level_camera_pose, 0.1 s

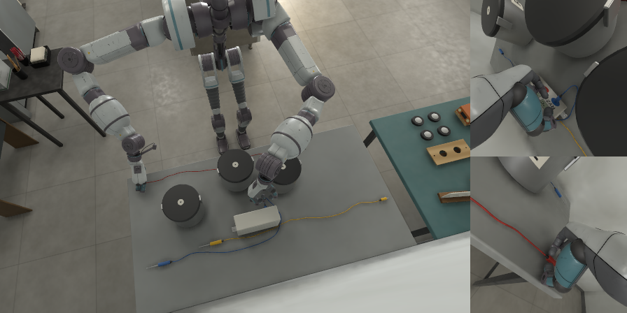R -566 1304 470, -31 94 -12, 24 -4 -97, 9, tips 24 37 133, 26 78 134, 8 55 93. L 91 1185 337, 48 81 -32, 87 -45 17, 11, tips 24 -36 133, 26 -81 135, 9 -54 92. Base. Camera 1305, -4 90 43, 100 5 0
R359826367469594488524496403009t500500500i500500500m500500500 L523796334548581468587455517011t500500500i500500500m500500500 B500500500

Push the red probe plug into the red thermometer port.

R359828368469594489524496403009t500500501i500501501m500500499 L523792335548582470588455517011m500500501
